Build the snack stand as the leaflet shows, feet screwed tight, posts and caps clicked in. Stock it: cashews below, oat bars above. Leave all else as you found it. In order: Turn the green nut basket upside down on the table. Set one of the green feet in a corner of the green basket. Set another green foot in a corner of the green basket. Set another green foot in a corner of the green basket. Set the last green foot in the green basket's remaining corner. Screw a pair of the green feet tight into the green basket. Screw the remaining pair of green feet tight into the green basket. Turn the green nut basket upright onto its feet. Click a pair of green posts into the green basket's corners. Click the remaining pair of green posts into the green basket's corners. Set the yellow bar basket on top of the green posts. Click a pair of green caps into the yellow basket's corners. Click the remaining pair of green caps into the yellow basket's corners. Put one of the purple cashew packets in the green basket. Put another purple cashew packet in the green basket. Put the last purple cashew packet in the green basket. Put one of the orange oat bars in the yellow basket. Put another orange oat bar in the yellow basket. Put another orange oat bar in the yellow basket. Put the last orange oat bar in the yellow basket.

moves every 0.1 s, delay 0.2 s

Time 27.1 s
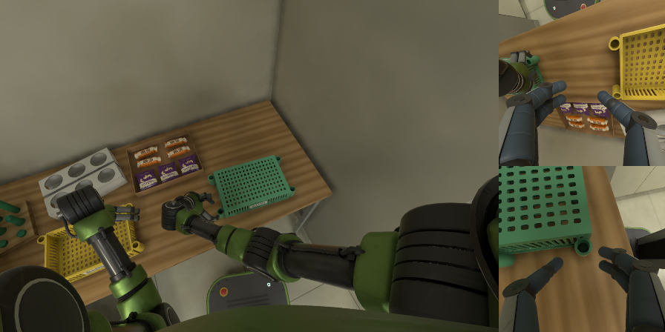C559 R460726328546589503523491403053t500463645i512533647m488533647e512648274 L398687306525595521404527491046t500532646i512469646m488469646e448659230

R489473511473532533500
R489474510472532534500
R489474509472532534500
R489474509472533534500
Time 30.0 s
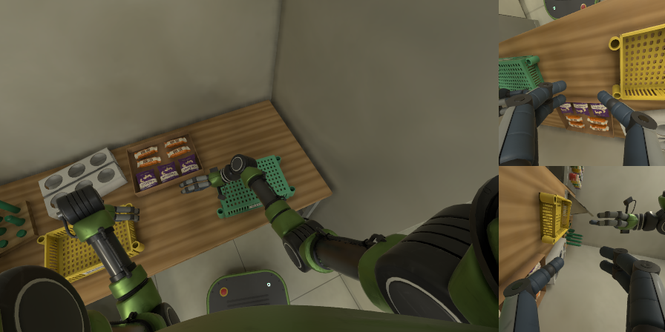C559 R441696336406506466504404473053t500464645i512534647m488534647e536655279 L397687306525595521404527491046t500532646i512469646m488469646e447659230

B510534500
B512543501
B513551501
B515556501
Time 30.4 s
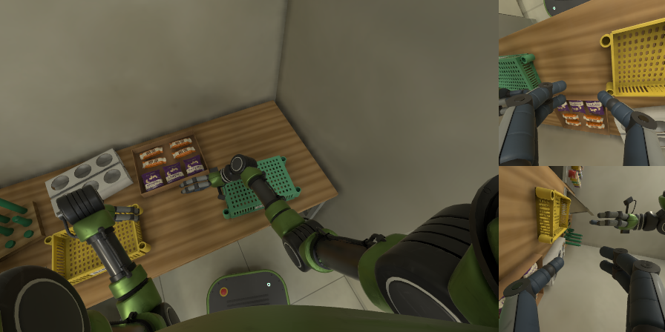C559 R440696336406505466505404473053t500464645i512534647m488534647e532655279 L396687306524595521404526491046t500532646i512469646m488469646e443659230

B516559501
B516560502
B516560502
B515559501
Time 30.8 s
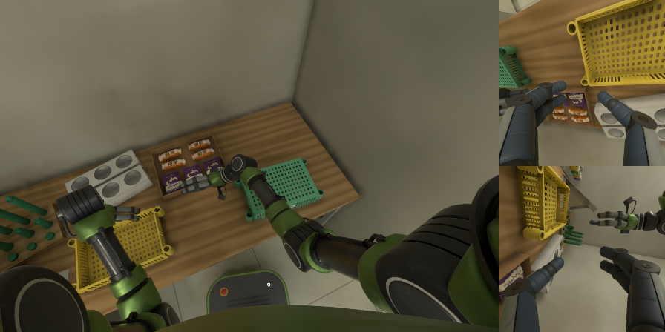C559 R441696336406506466504404473053t500464645i512534647m488534647e534655279 L397687306525595521404527491046t500532646i512469646m488469646e445659230

B515555501
B513550501
B511543501
B509534501
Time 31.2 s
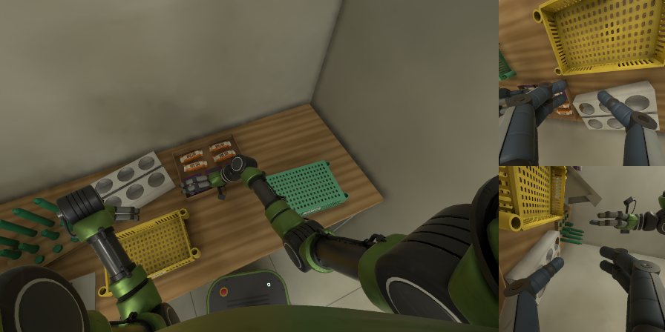C559 R441696336406506466504404473053t500464645i512534647m488534647e536655279 L398688306525594521404527491046t500532646i512469646m488469646e446659230

B507524501
B504514500
hold
hold
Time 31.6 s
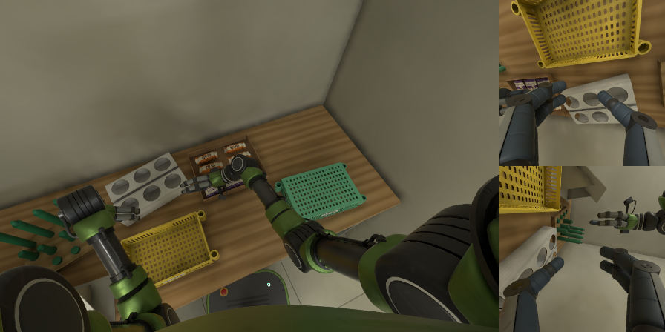C559 R442696336406506466504404473053t500464645i512534647m488534647e539655278 L399688306525594521404527491046t500532646i512469646m488469646e450659229

hold
hold
hold
L499490499
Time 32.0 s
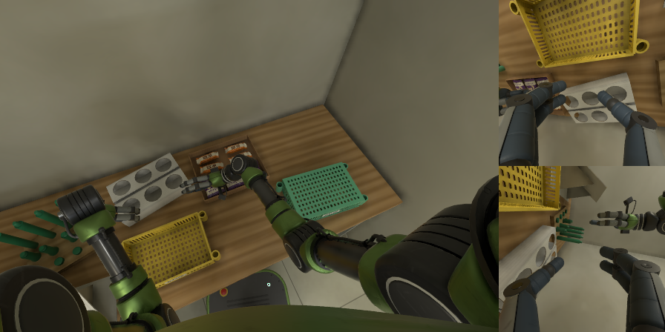C559 R441696336406505466505404473053t500464645i512534647m488534647e536655279 L397687306524595521404527491046t500532646i512469646m488469646e447659230

L499479498501498499500
L498475495502490494500
L495479492505480488500
L491489490507469482500
